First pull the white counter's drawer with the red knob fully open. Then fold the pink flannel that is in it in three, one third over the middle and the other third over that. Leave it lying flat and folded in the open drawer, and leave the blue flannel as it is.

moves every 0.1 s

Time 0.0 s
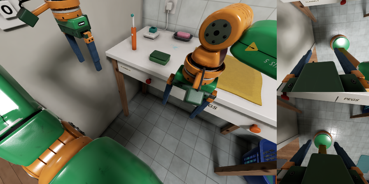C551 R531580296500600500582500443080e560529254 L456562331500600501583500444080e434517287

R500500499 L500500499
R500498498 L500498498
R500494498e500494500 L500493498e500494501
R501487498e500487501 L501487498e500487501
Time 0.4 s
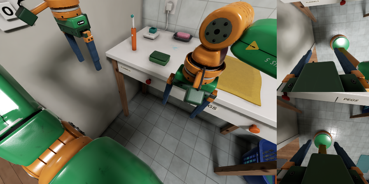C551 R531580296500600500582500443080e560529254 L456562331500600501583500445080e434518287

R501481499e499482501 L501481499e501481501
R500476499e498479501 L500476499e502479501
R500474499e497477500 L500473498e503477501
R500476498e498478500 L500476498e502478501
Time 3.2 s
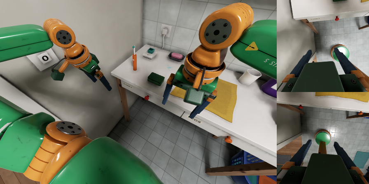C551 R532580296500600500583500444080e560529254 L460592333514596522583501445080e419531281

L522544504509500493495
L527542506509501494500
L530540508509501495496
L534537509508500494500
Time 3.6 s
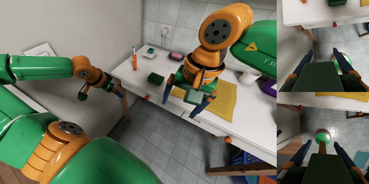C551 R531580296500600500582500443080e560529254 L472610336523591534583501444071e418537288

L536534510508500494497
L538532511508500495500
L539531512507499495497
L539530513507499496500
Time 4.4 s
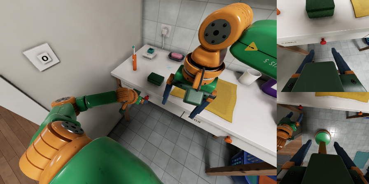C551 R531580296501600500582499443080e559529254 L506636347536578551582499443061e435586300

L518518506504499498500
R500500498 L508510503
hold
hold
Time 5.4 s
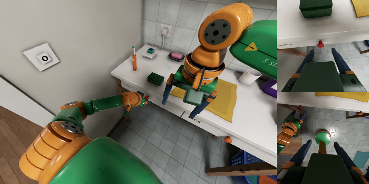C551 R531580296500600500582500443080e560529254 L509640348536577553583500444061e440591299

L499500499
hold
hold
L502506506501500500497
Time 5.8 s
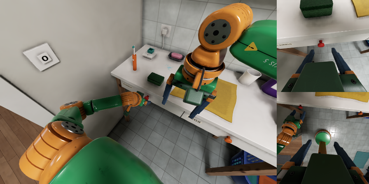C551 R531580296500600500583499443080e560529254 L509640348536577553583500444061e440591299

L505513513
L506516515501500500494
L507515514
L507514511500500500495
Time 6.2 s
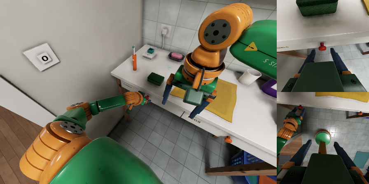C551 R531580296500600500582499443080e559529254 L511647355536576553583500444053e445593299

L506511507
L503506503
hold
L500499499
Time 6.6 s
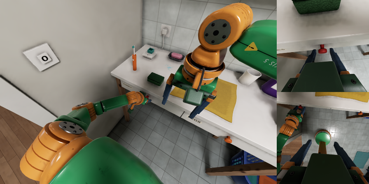C551 R531580296500600500582499443080e559529254 L512650357536577553583500444048e448594299

L500499499501500500492
hold
L500499499500500500492
hold
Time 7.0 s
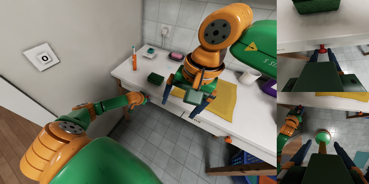C551 R531580296500600500583499443080e559529254 L512650357536576554583500444032e448594299

L500499499500500500492
hold
L501500498
hold
L501500498500500500492
hold
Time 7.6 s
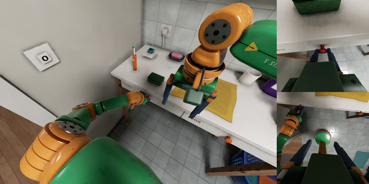C551 R531580296500600500582499443080e560529254 L513650357536576554583500444029e448594299

hold
L495500491
L489500483499500501500
L481500471496500503500e479493496
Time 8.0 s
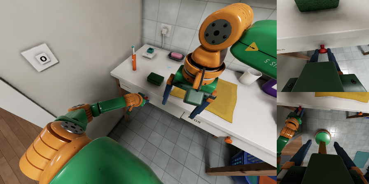C551 R531580295500600499582499443080e559528253 L510650354536576554583500444029e444594297

L475501461493500505500
L471501455489500507500
L468502451485501510500
L467502450483501511500
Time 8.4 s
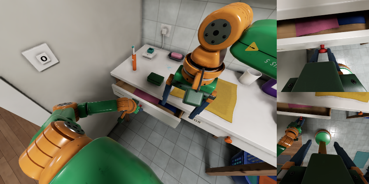C551 R531580295500600500583500444080e559528253 L498650335527587540583500444029e434589296

L466503450483500512500
L466503450483500512500
L465504449482500513500
L465504450482500513500
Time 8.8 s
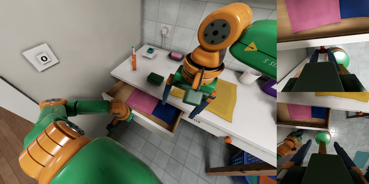C551 R531580295500600500583500444080e559528254 L485650316513597519583500444029e428583296

L465504451482500513500
L467504454483500512500
L470505458484500512500
L474505464486500511500
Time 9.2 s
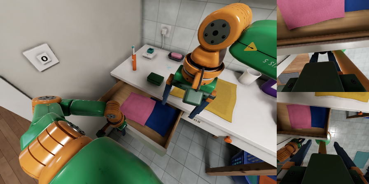C551 R531580296500600500583500444080e559529254 L473650299498600497583500444029e425579296

L477505470489500508500
L482505477493500505500
L486505483
L490505489
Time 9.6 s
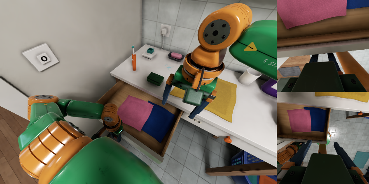C551 R531580295500600500582500443080e558528254 L469649293494599491583500444029e423577295

hold
hold
hold
L491505491497500502514
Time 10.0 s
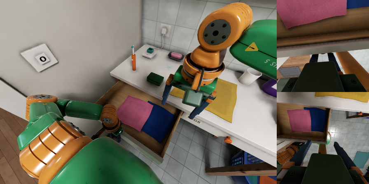C551 R530580295500600500583500444080e558528253 L468650292494599491583500444029e422576294

hold
hold
hold
L501493500
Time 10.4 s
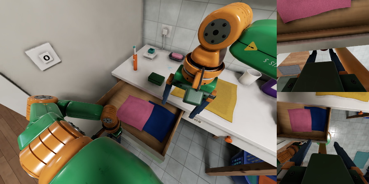C551 R531580296501600500583499444080e560529255 L468651291493599489583500444043e424577296

L502481500
L494469503500500501495
L483463509
L483466518501500499497
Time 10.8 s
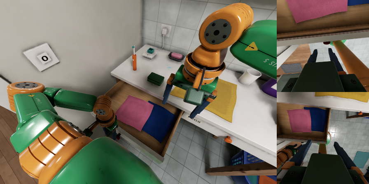C551 R531580296500600500582500443080e560529254 L463637294492599489583500444035e421564297

L495475529503500498500
L510486539504500498500
L521496544505500497500
L524506546507499496503
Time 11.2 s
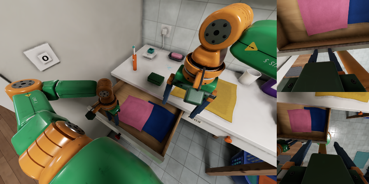C551 R532580296500600500583500443080e560529254 L468632311497600494583499444035e422563298

L522516546509497495500
L518522545510496495505
L515525544511495495500
L512523539510496496500
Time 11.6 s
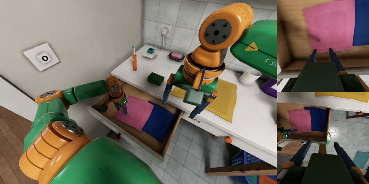C551 R531580296501600500582500443080e560529254 L476642330504600506586499450042e429577300

L509517530509497496500
L506511519
L502505508504499499500
hold
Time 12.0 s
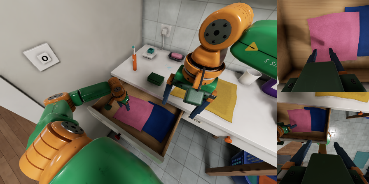C551 R531580296500600500582500443080e560529254 L478646337507599512588500452042e432582300

hold
hold
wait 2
L502499499
hold
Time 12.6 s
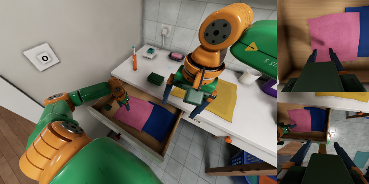C551 R531580296500600500583499444080e560529254 L478646337507599513588500452042e432582300

hold
hold
L501508499
L502516499500499500497
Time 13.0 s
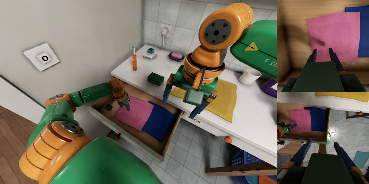C551 R531580296500600500583499443080e560529254 L478648337506599512588500452040e433582300

L502519499
L501518499
L500514499
L499510499
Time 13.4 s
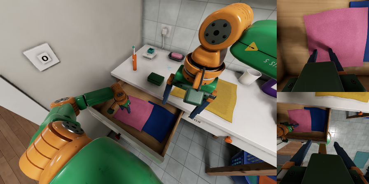C551 R531580296500600500582500443080e560529254 L479655337506599512588500453039e435586299

L495505502500501500500
L488502506500502500500
L483503509500502500500
L480503509500503500500
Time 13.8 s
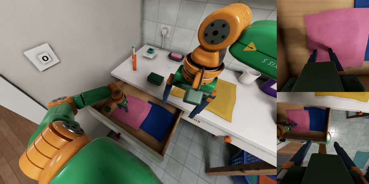C551 R531580296500600500583500444080e559529255 L474656340507599512587500450038e433585300

L479502509500504500500
L478503509500503500500
L477503509500503501500
L475503508
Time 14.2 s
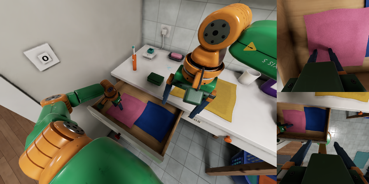C551 R531580296500600500583500444080e559529255 L465655344508599512584500446038e430581300

L474503507500502500500
L473503506
L475503505
L479502503500501501500
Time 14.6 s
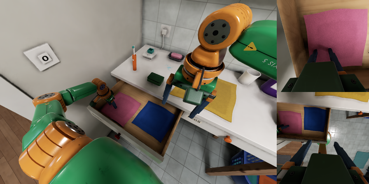C551 R531580296500600500583500444080e559529255 L455655347509599512583499444038e427578299

L486495501
L496487499500500501497
L511484494500499503500
L525486487501499506500
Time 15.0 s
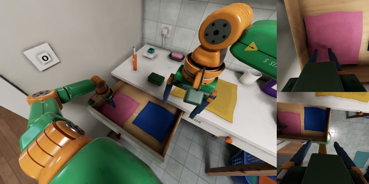C551 R532580296501600500582499443080e560529254 L457651345505599512583502445035e426575298

L534491483501500508500
L537497482501500509497
L538500483501500509500e528522510
L538500483501500509500
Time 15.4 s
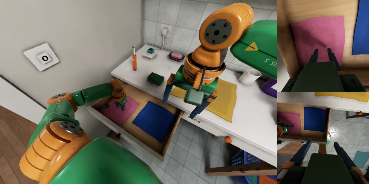C551 R531580296501600500582499443080e560529254 L472650338491599514582515445032e434582301

L537500483501500508500
L536500483501500508497
L530499486501500507500
L521499489500500505500
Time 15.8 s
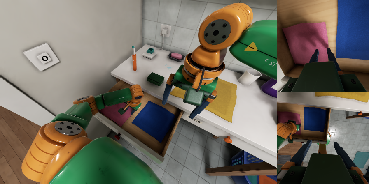C551 R531580296501600500582499443080e559529254 L485649332479597515580526446029e449590304

L510499494
L503500497
hold
hold
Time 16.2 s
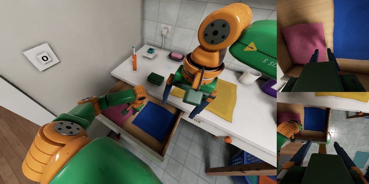C551 R531580296501600500583499443080e559529254 L487650331478597514580526446029e453591304

L501508498
L501515497500499500500
L500516497
L500512498
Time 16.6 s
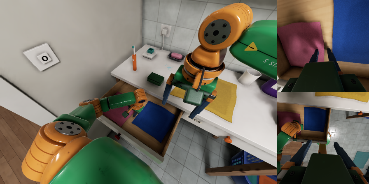C551 R531580296500600500582500443080e559529254 L487655331478597514580526447029e453593303

L500506499
L500503499
hold
hold
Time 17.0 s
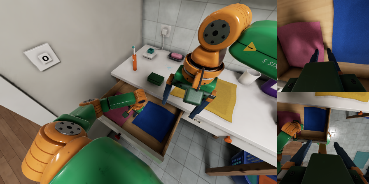C551 R531580296500600500583500444080e560529255 L487656331479597514581526447029e454593303

L498501500
L496500502
L493500504
L490500506
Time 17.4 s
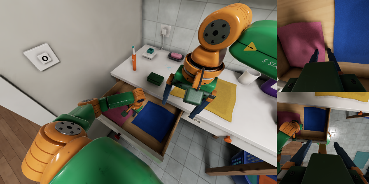C551 R531580296500600500583500443080e559529255 L486655332479597514580525446030e452592303

L490497506
L492493504501500500497
L494489502
L494488502501500501496
